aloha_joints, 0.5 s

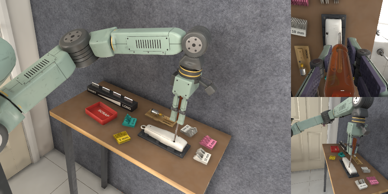R joints 22 113 82 76 69 103 9, 483 -499 956, 0 1 -100, -94 34 0, 25. Torso joints 544. Camera -137 -468 1406, 83 12 -55, 20 -98 9
[0.378, 1.981, 1.435, 1.318, 1.201, 1.804, 0.153, 0.21, 0.544]

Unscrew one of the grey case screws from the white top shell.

[0.368, 2.028, 1.512, 1.319, 1.124, 1.743, -1.051, 0.13, 0.542]
